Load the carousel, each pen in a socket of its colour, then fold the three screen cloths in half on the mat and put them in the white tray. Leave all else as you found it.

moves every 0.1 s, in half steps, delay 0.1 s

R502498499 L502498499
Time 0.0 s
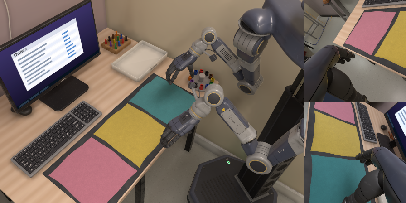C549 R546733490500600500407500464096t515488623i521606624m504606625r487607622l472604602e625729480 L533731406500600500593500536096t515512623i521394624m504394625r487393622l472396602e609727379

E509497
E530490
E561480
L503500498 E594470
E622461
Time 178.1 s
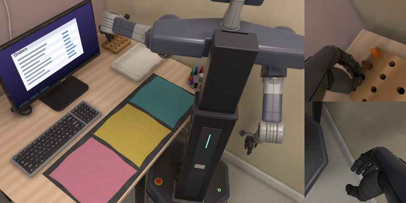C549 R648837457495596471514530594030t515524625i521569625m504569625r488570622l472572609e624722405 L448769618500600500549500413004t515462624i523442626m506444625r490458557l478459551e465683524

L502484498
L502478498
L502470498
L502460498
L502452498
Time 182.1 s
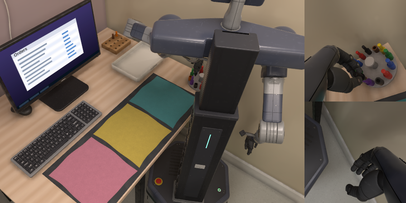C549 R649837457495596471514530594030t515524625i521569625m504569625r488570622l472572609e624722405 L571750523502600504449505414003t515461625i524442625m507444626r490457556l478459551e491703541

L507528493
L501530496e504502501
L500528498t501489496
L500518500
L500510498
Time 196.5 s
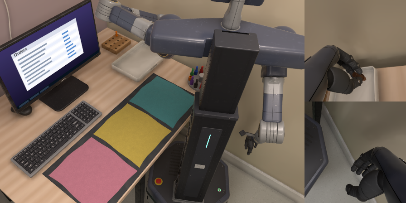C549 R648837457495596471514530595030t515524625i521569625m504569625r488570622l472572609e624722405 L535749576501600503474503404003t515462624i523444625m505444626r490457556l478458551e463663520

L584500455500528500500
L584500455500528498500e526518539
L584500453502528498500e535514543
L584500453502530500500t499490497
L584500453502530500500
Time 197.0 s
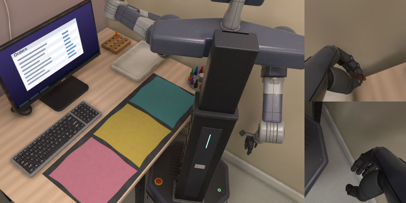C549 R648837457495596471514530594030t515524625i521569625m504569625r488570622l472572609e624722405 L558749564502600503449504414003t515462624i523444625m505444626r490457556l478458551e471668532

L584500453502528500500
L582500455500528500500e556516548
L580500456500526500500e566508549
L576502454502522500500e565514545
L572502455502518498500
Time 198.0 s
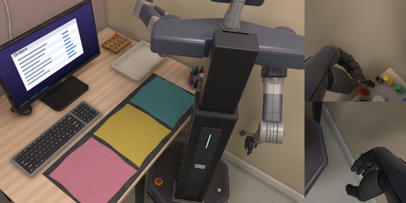C549 R649837457495596471514530594030t515524625i521569625m504569625r488570622l472572609e624722405 L596751541503600504426505433003t515462624i523445625m505444626r490457556l478458551e504680552

L512526488
L503530493
L500530498
L500522498
L498514498
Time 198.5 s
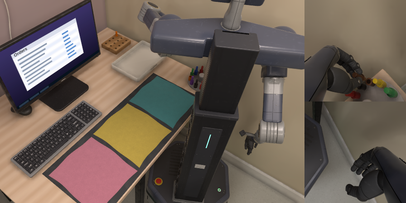C549 R648837457495596471514530594030t515524625i521569625m504569625r488570622l472572609e624722405 L597758540503600504426505433003t515462624i523445625m505444626r490457556l478458551e507686552

hold
L500502500
L500500498
hold
L500498498500500502500
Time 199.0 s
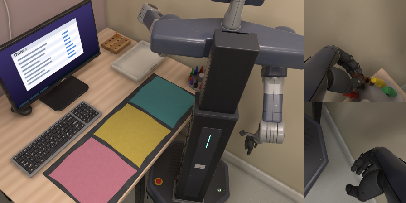C549 R649837457495596471514530594030t515524625i521569625m504569625r488570622l472572609e624722405 L597759540504600504426505433003t515462624i523445625m505444626r490457556l478458551e507688552

hold
L500500500
L498502500502500500500
L498506498e502498502
L497510496502500502500
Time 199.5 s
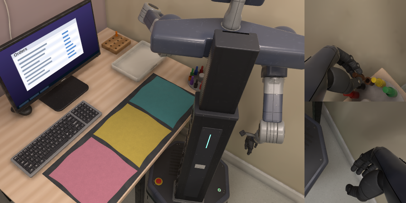C549 R649837457495596471514530595030t515524625i521569625m504569625r488570622l472572609e624722405 L597760540503600504426505433003t515462624i523445625m505444626r490457556l478458551e507688552

L498512498
L500512498
L500512498
L500512498
L500512498
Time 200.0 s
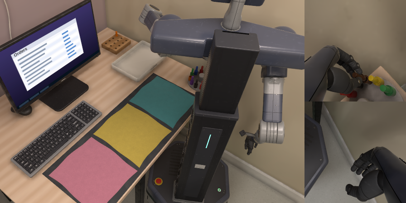C549 R649837457495596471514530594030t515524625i521569625m504569625r488570622l472572609e624722405 L597764540502600505426505433003t515462624i523445625m505444626r490457556l478458551e508690552

L500510498
L498510498
L498510498
L500508498
L500506498
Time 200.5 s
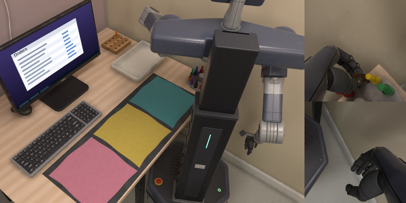C549 R649837457495596471514530594030t515524625i521569625m504569625r488570622l472572609e624722405 L597767540502600505426505433003t515462624i523445625m505444626r490457556l478458551e508692552

hold
hold
hold
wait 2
L498500500
hold
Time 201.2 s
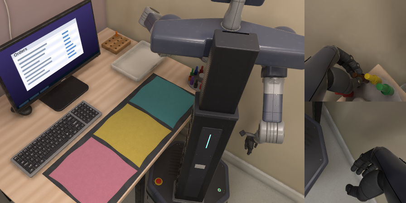C549 R649837457495596471514530594030t515524625i521569625m504569625r488570622l472572609e624722405 L597767540502600505426505433003t515462624i523445625m505444626r490457556l478458551e508693551

L498500498
hold
hold
Lt500492497i500503499m500505497
Lt500497499i500501500m500502499
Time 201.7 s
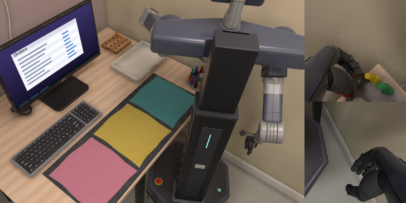C549 R649837457495596471514530594030t515524625i521569625m504569625r488570622l472572609e624722405 L597767540502600505426505433003t515462624i523445625m505444626r490457556l478458551e508693551

Lt500501500i500499500m500499500
Lt500502500i500498500m500498500
Lt500503500i500496500m500497500
Lt500504500i500495500m500496500
Lt500506500i500493500m500494500r500502503l500501501
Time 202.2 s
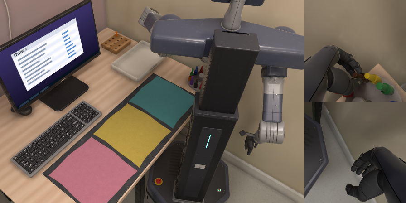C549 R649837457495596471514530594030t515524625i521569625m504569625r488570622l472572609e624722405 L597767540502600505426505433009t515465624i524442625m505441626r490457556l478458551e508693551

Li500496500r500502507l500502505
Lm501497500r500501505l500501504
Lr500500503l500501503
Lm501500500r500500502l500500502
hold
Lr500500502
Lr500500502l501500502
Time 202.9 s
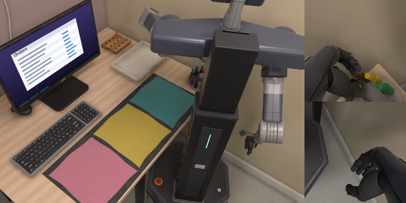C549 R649837457495596471514530594030t515524625i521569625m504569625r488570622l472572609e624722405 L597767540502600505426505433019t515470624i524437625m506436626r490459563l478460557e508693551

Lr500500502
hold
L500494500r500501501l500500501
L498486500
L498472498e499478504
L494464501e493468505
L479464507
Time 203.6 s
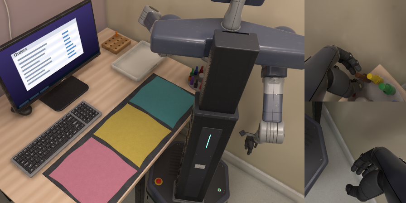C549 R649837457495596471514530594030t515524625i521569625m504569625r488570622l472572609e624722405 L597763540502600505426505433019t515470624i524437625m507436626r490460566l478460559e507689552

L460466516
L443468527
L430474533e419444472
L424478536500496500500e420442464
L423482538500492500500e427450456
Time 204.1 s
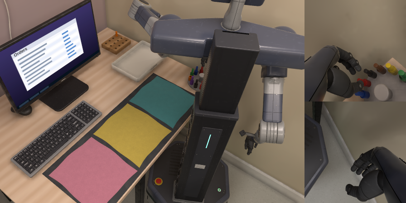C549 R648837457495596471514530595030t515524625i521569625m504569625r488570622l472572609e624722405 L585756546502600505426505433019t515470624i524437625m507436626r490460566l478460559e493679548

L424488544500486500500e432460454
L422494548498480500500e440468452
L423498550498474500500e449474455
L423500550498472500500e455480456
L423500552500472500500e463482459
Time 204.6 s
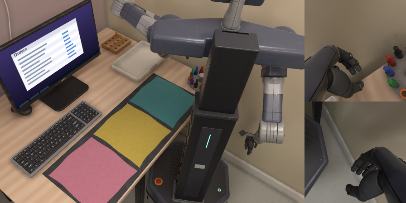C549 R648837457495596471514530595030t515524625i521569625m504569625r488570622l472572609e624722405 L563753559502600505437505422019t515470624i524437625m507436626r490460566l478460559e475668535

L425498552500472500500
L425498552498472500500
L425498552498472500500
L423500550500472500500e482480472
L423500550500472500500
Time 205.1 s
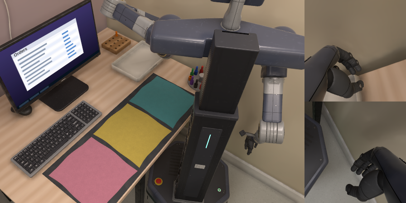C549 R648837457495596471514530594030t515524625i521569625m504569625r488570622l472572609e624722405 L540753575501600503463503407019t515470624i524437625m507436626r490460566l478460559e466662524

L423498552500472500500
L425498552498472500500
L425498550498472500500e490508485
L425500550500474500500
L423500550500472500500
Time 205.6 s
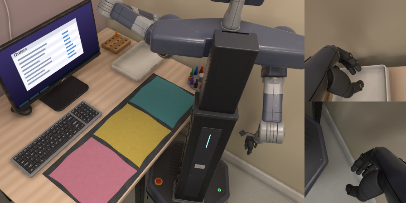C549 R648837457495596471514530595030t515524625i521569625m504569625r488570622l472572609e624722405 L519753589500600502489502401019t515470624i524437625m507436626r490460566l478460559e463661519

L425498552500472500500
L425498552500472500500e507496509
L425498552498472500500
L425498552498472502500
L425498550500472502500
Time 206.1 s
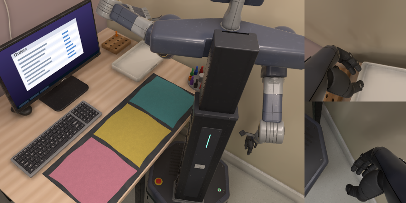C549 R648837457495596471514530594030t515524625i521569625m504569625r488570622l472572609e624722405 L497753604500600501515501401019t515470624i524437625m507436626r490460566l478460559e464662521

L425498550500474500500e509512517
L425498550500474500500e511514521
L427502549500478500500e511524523
L432508547500484500500e511532523
L436510546500490502500
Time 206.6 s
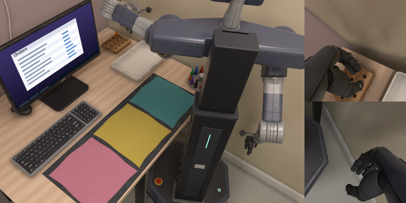C549 R648837457495596471514530594030t515524625i521569625m504569625r488570622l472572609e624722405 L476754618501600500538499407019t515470624i524437625m507436626r490460566l478460559e467668527

L440514545
L446518543
L449518538
L460520528
L472524518
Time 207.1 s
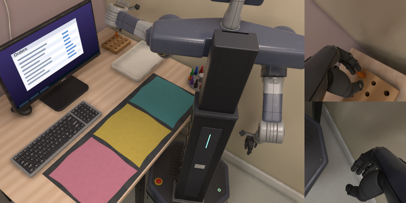C549 R648837457495596471514530594030t515524625i521569625m504569625r488570622l472572609e624722405 L461759630500600499540499409019t515470624i524437625m507436626r490460566l478460559e472681532

L487526508
L498526502
L502526500
L502526498
L500518498
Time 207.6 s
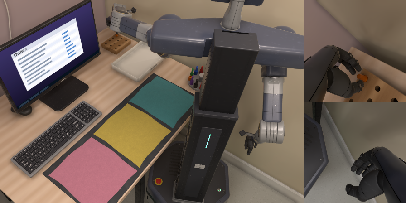C549 R648837457495596471514530594030t515524625i521569625m504569625r488570622l472572609e624721405 L458767632500600500540500408019t515470624i524437625m507436626r490460566l478460559e475689534

L502510498
hold
hold
L502498498
Lt500495500i500504500m500506500
hold
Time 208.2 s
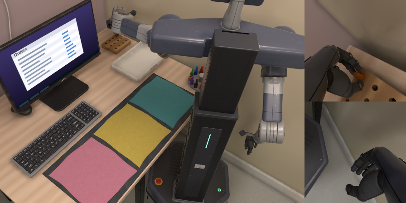C549 R648837457495596471514530594030t515524625i521569625m504569625r488570622l472572609e624721405 L458769632500600500540500409019t515470624i524437625m507436626r490460566l478460559e475690535

Lt500495500i500505500m500506500
Lt500495500i500505500m500506500
Lt500495500i500505500m500506500
Lt500495500i500505500m500504499
Lt500498500i500502500
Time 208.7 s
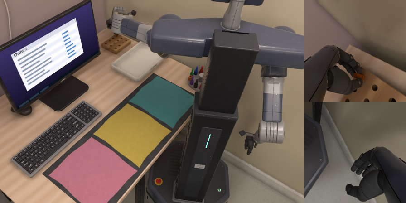C549 R648837457495596471514530594030t515524625i521569625m504569625r488570622l472572609e624721405 L458769632500600500540500409005t515464625i524444626m507444627r490460566l478460559e475690535

Lt501494498i499502499m499504498
Lt501489496i499503498m499506497r500500498l501500498
Lt501486495i498505498m499507497r500500497
Lt501491497i499504499m500505498l501500497
Lt500493498r500500497
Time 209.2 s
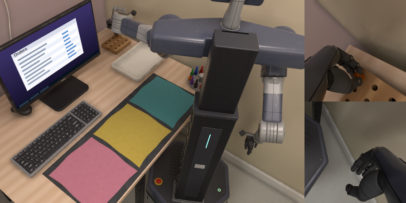C549 R648837457495596471514530594030t515524625i521569625m504569625r488570622l472572609e624722405 L458769632500600500540500409003t515462624i524444625m506445626r490460564l479460558e475690535

Li499505498r500500497l500500498
Ll500500498
Lr500500497l500500498
hold
Lt500492497i499504499r500499498l500499498
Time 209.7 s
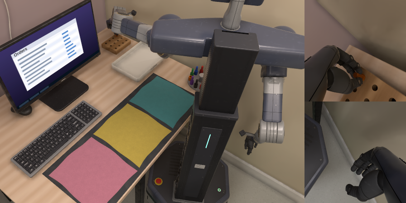C549 R648837457495596471514530594030t515524625i521569625m504569625r488570622l472572609e624721405 L458769632500600500540500409003t515463625i524444625m506445626r490460560l479460554e475690535

L504496497
hold
Lr499499499l500499499
hold
hold
L502494498m500504498r500499499e500490502
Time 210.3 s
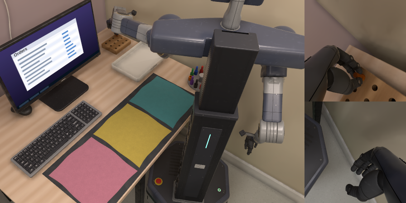C549 R648837457495596471514530594030t515524625i521569625m504569625r488570622l472572609e624721405 L459769632500600500540500409003t515463624i524444626m506445626r490459558l478459552e475689534

L502488498
L502478498
L502472498
L502464498
L502456498
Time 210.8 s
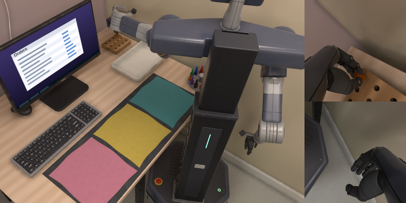C549 R648837457495596471514530594030t515524625i521569625m504569625r488570622l472572609e624722405 L459765632500600500540500409003t515463624i524444626m507445626r490458557l478458552e473685534

L503450495
L509446493
Re500498500 L524450482e483452484
L538460470e483442482
L552474458
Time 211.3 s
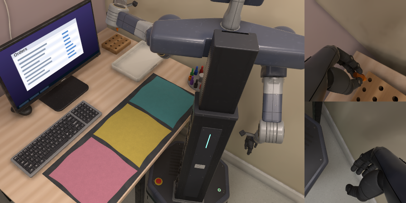C549 R648837457495596471514530594030t515524625i521569625m504569625r488570622l472572609e624722405 L461753630500600500540500409003t515463624i524444626m507445626r490458557l478458552e470676531

L565482450t500490497i499505498m499505498r500499499l500500499
L571486445t500489497i499506498
L570490441500496500500m500506497
L572494439500492500500e491478481
L573496436500488500500t501489496
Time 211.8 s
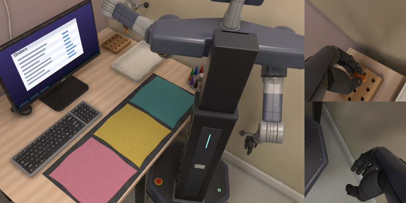C549 R648837457495596471514530594030t515524625i521569625m504569625r488570622l472572609e624722405 L480748615499600501542501409003t514463624i524445625m506445626r490457556l478458551e466661524

L573498434500486500500e492500489
L575500432500486500500e493512495
L577500432500484500500
L575500432500484500500
L575502432498484500500e518500524
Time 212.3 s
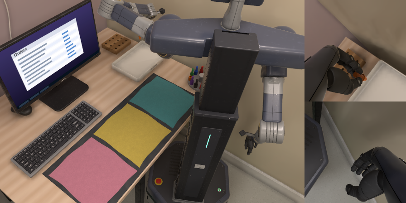C549 R648837457495596471514530594030t515524625i521569625m504569625r488570622l472572609e624722405 L500748597499600502554502416003t514463624i524445625m507445626r490457556l478458551e466662524

L577502432498484500500e525504533
L575502432500486502500e530510538
L575502432500486502500e535514543
L575502432498484500500e546518550
L575502432498484500500e552522553
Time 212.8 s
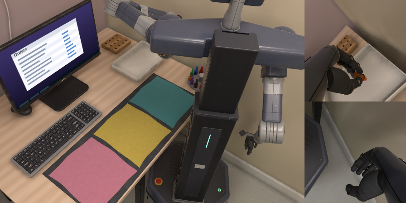C549 R648837457495596471514530594030t515524625i521569625m504569625r488570622l472572609e624722405 L518748580497600502564503423003t514463624i524445625m507445626r490457556l478458551e472664531

L575502432500484502500e565520557
L575502432500484502500e575518557
L574502430498486500500e578530551
L575500432498486500500e584536546
L573502432500484502500e604514545
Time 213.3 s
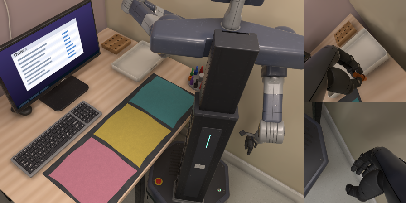C549 R648837457495596471514530594030t515524625i521569625m504569625r488570622l472572609e624722405 L541749560497600502576504435003t514463624i524445625m507445626r490457556l478458551e495672549

L571502435500486502500e619482539
L568500441500490500500e615470525
L563502446500492500500e603474515
L556502453t501491497m499505498e588486507
L550502458t501493498i498504498m499504498e563520505
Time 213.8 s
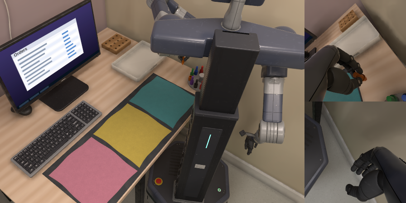C549 R649837457495596471514530594030t515524625i521569625m504569625r488570622l472572609e624721405 L559750544495600503582505443003t514463624i524445625m507445626r490457556l478458551e525668555

L543508465e531582501
L534514473e516604498
L520520483t501492497i499505498e507578495
L509526493t501492498e503544495
L503532495m500503499e501532496
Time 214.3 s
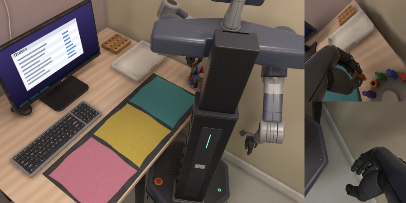C549 R649837457495596471514530594030t515524625i521569625m504569625r488570622l472572609e624722405 L569753537495600502582505443003t515463624i524444625m506445626r490457556l478458551e530687554

L499530496
L497522496
L498512498
hold
L500502500
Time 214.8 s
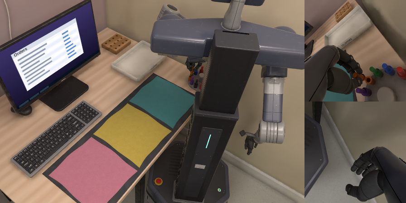C549 R649837457495596471514530594030t515524625i521569625m504569625r488570622l472572609e624722405 L569759536495600502582505443003t515463624i524445625m506445626r490457556l478458551e530690554

hold
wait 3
L498500498
L496500499
hold
hold
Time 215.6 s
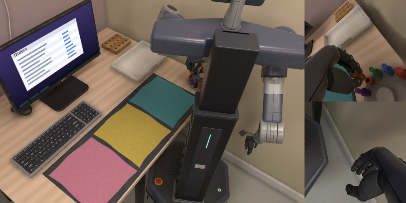C549 R649837457495596471514530595030t515524625i521569625m504569625r488570622l472572609e624722405 L569760536495600502582505443003t515463624i524445625m506445626r490457556l478458551e530690554

hold
L500500498e504492501
L500502498498504500500e507482503
L500504500496508503500e507482503
L498506500494510503500e506484501
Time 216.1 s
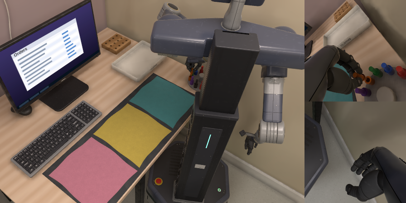C549 R649837457495596471514530595030t515524625i521569625m504569625r488570622l472572609e624722405 L569760536495600501581505441003t515463624i524445625m506445626r490457556l478458551e531688554

L500506498494510503500e507480503
L500506498494510503500e510478502
L500508500
L498510500500502500500e506488501
L498512498e508490501
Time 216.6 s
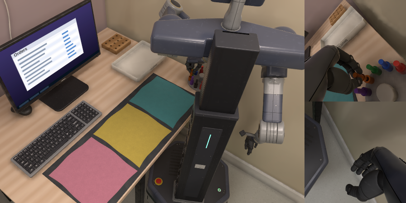C549 R649837457495596471514530594030t515524625i521569625m504569625r488570622l472572609e624722405 L569762537493600497576504435003t515463624i524445625m506445626r490457556l478458551e533684555

L500512498
L500510498
L500510498
L498512498
L498510498
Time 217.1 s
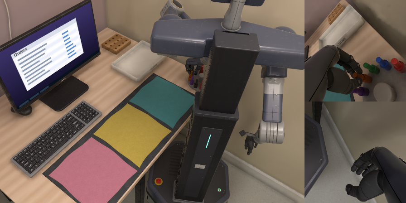C549 R649837457495596471514530594030t515524625i521569625m504569625r488570622l472572609e624722405 L569766536493600498576504435003t515463624i524445625m506445626r490457556l478458551e534685554

L498506498
L500504498
hold
hold
hold
Lt500496499i499502499m500502499
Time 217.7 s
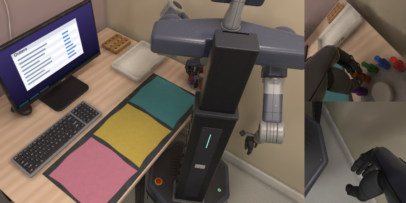C549 R649837457495596471514530594030t515524625i521569625m504569625r488570622l472572609e624722405 L569767536493600498576504435003t515463624i524445625m506445626r490457556l478458551e535685554

Lt499500500i500501500m500501500
Lt500502500i500499500m500498500
Lt500503500i500497500m500497500
Lt500504500i500496500m500496500
Lt500506500i500492500m500491500r500501502l500501501
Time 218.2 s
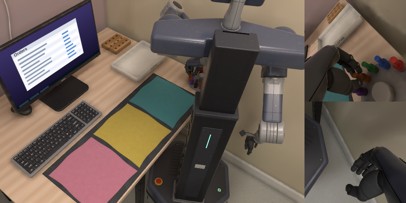C549 R649837457495596471514530594030t515524625i521569625m504569625r488570622l472572609e624722405 L569767536493600498576504435009t514466625i524442625m506442626r490457556l478458551e535685554

Li500495500m500493499r500501504l501503503
Lt501502499m500496499l501502505
Lr500501506
Lt501500500
L498496500r500501505l500499503
